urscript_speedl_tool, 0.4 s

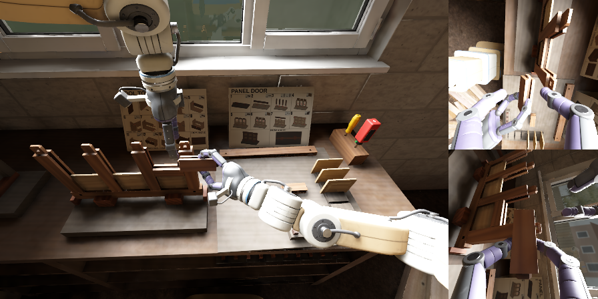R -59 399 329, -71 24 66, 2 -93 36, 24, tips 0 -20 145, 0 20 146. L -117 314 322, -1 100 -2, -17 2 99, 53, tips 0 35 146, 0 -35 146. Base. Head 0 46. Camera 715, 0 72 69, 100 0 0

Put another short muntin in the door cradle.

speedl(in_tool([0.066, 0.041, 0.016, 0.05, 0.21, -0.37]), a=5) # right
rq_move(236) # right
set_thumb([0.000, 0.000, 0.000]) # right
set_index([0.000, 0.000, 0.000]) # right
speedl(in_tool([-0.022, 0.005, -0.003, 0.06, -0.02, -0.05]), a=5) # left
rq_move(147) # left
set_thumb([0.000, 0.000, 0.000]) # left
set_index([0.000, 0.000, 0.000]) # left
set_base([0.000, 0.000, 0.000])
set_head([0.00, 0.00])
